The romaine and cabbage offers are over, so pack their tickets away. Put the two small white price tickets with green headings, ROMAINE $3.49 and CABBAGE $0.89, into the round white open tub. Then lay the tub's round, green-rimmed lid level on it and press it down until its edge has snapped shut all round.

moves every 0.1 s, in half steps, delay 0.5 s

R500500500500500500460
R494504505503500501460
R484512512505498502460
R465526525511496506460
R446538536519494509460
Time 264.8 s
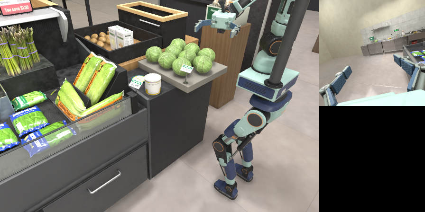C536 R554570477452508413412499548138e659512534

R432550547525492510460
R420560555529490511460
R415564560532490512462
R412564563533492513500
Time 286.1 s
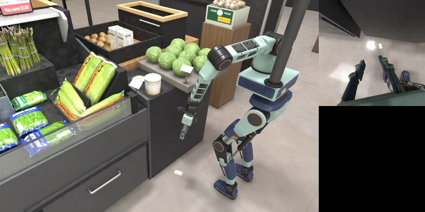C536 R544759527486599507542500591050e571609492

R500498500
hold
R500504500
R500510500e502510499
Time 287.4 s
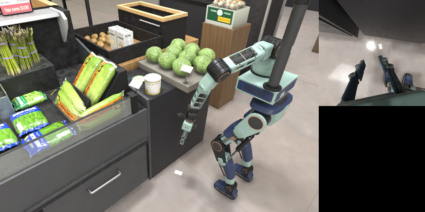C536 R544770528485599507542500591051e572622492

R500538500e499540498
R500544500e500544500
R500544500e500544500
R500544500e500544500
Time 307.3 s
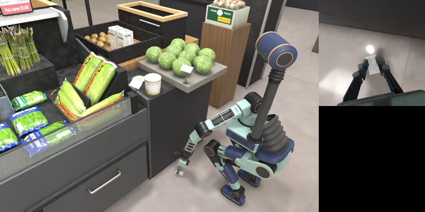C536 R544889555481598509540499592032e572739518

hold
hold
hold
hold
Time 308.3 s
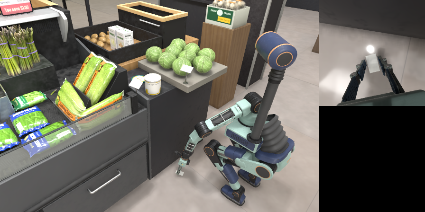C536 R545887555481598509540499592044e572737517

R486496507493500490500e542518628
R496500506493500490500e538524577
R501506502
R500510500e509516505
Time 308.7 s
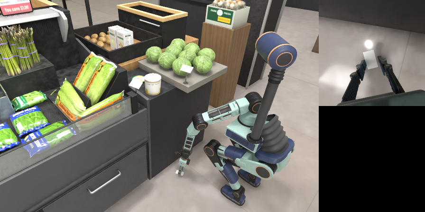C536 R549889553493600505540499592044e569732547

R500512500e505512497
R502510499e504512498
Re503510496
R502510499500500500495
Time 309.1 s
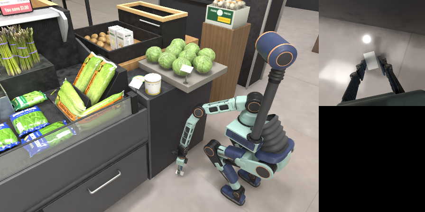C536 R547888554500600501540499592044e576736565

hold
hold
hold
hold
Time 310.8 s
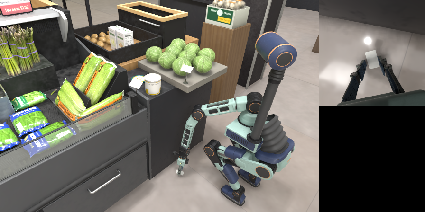C536 R548888553493600503539500592044e568731546

R496506502
R501506502
hold
hold
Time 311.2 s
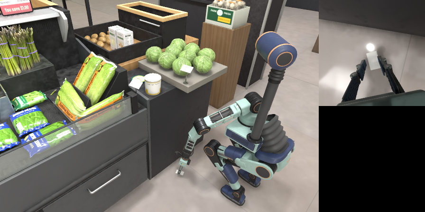C536 R547887553481598508539500592044e571736518

hold
R502506504
R503510507
hold
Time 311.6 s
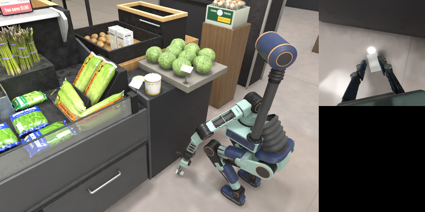C536 R546888554478597510539500592044e573739514

hold
R501504502e498500510
Re493494519
R499502503500500500495e490494522
Re494496516
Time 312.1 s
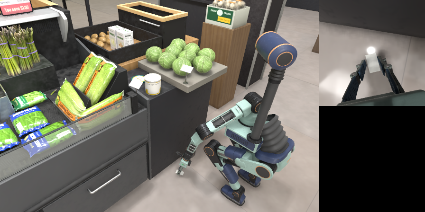C536 R546888555478597510539500592043e574740515

hold
hold
hold
R500508500
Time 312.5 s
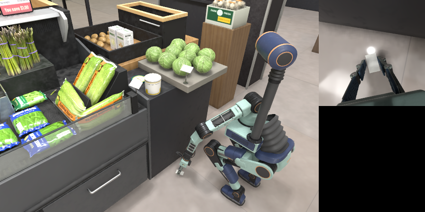C536 R546888555478597510539500592043e572739518

R502514499
R504518498
R505524497
hold
R508524498
hold
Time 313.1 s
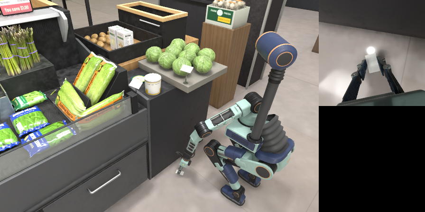C536 R547888555478597510539499592039e572738519

hold
R508518498
R505510497
R504504498
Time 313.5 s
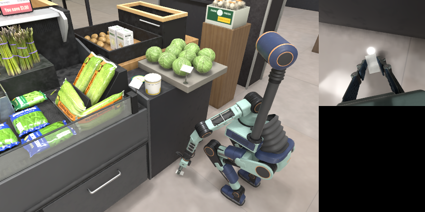C536 R546889555478597510539500592040e572739518

R500498500
R500494500
R500490500500500500510
hold
hold
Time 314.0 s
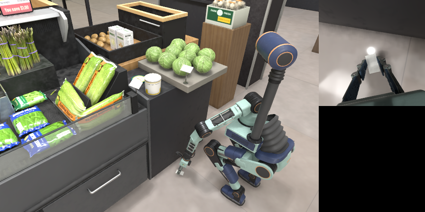C536 R546888555478597510539500592039e572738518

R500500500
hold
hold
hold
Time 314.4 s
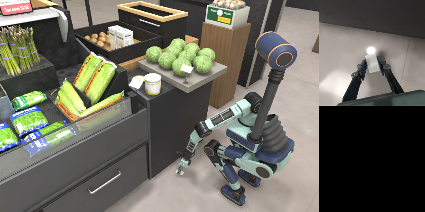C536 R546887555478597510539500592044e571737518

R502508499
R502516499
R504520498
R503518496
R505524497
R505528497
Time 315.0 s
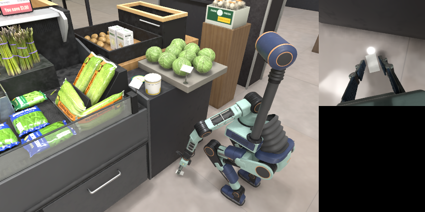C536 R546887555478597510539500592049e572737518

R505530497
R507530497498500501490
R507528497498500501490
R507528497500500500490
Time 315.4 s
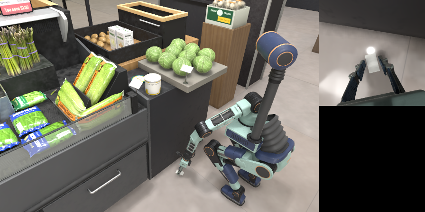C536 R547889555478597510539499592050e572739518

R507530497500500500490
hold
R508530498498500501493
hold
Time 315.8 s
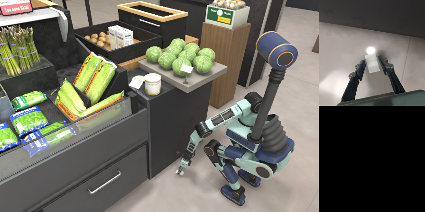C536 R547888555478597510539499592048e572739518

hold
hold
hold
hold
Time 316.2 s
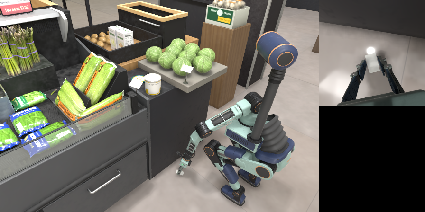C536 R547888555478597510539499592039e572739518

hold
R504522494
R502516495
R500508496
R498502496
R498496496
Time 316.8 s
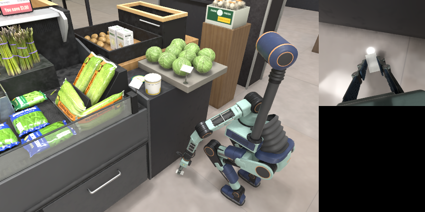C536 R547888555478597511539499592037e572739518

R496492497498500501510
hold
hold
hold
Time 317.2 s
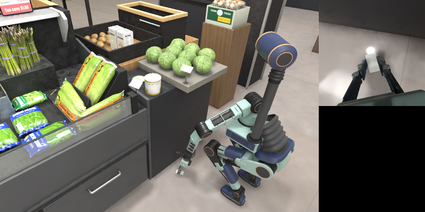C536 R547888555478597510539499592036e572738518

R500500500
hold
hold
hold
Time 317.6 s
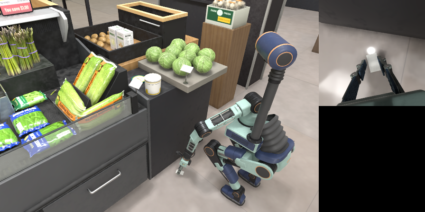C536 R546887555478597510539500592046e571737518

R501506502
R503512505
R504514503
R503512501
R502514499
R502516499498498501490
R502516499498498501490
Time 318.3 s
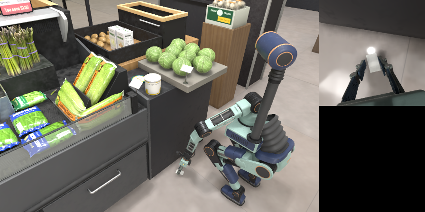C536 R547888555478597510539500592046e572738519

R502516499500500500490
hold
hold
R503516496
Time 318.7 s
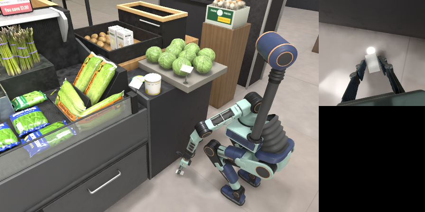C536 R547888556478597510539500592045e572739519

hold
hold
R500508496
R498502496
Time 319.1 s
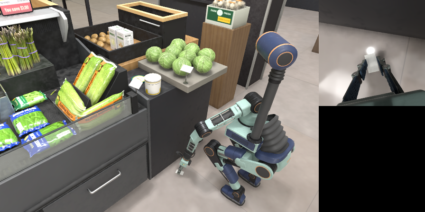C536 R547888556478597510539499592037e572738519

R498496496
R499490498499500498509
R500490500496500491500
R504496500494500483500
R507500501493500481500
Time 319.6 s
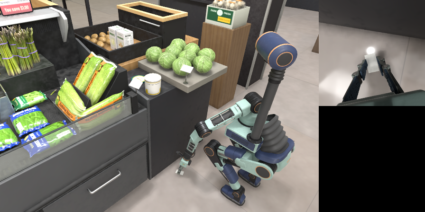C536 R547888556478597510539499592036e572738519

R506502499492500482500
R507506497492502484500
R498502501494504487500e537512646
R496500502495504489500
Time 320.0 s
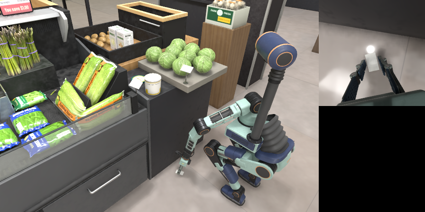C536 R547887555484598508539499592045e568734527

R495502504494502492500
hold
hold
R500500500
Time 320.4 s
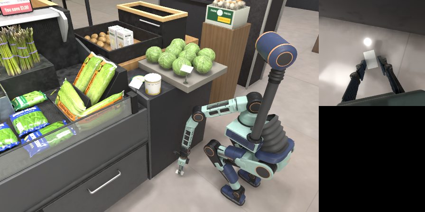C536 R548888554496600503540499592045e571733557

hold
R500500500500500500497
R500504496
R499508494
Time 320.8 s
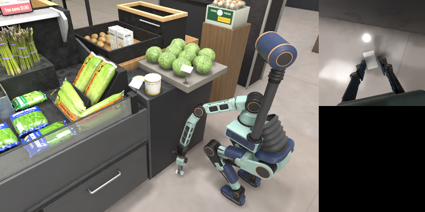C536 R548888555500600500541500591045e576735566

R500508496
R499506498500498500500
hold
R501504497500500500497
hold
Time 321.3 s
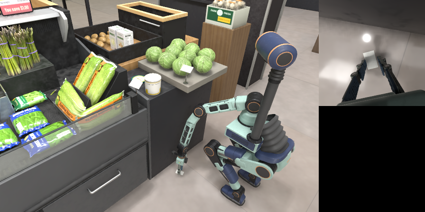C536 R548888554500600500541500591042e576736565

hold
hold
hold
hold
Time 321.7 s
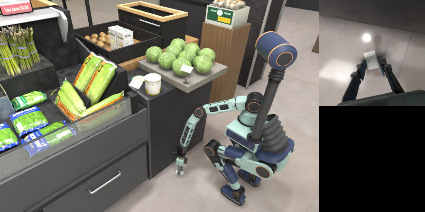C536 R547889554500600500540500591042e576737565

hold
hold
hold
hold
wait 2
